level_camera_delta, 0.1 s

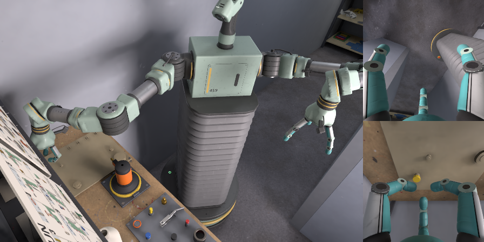R -502 859 641, -15 98 -15, 26 -11 -96, 32, tips 0 -24 132, 21 12 133, -21 12 133. L 492 667 637, 0 100 0, -99 0 -13, 142, tips 0 82 147, 71 -41 147, -71 -41 147. Base. Camera 929, 4 69 72, 100 -5 0

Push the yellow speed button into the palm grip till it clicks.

R479512505499500502500t500500501i500500500m500500500 L500500500500500500500 B500500500
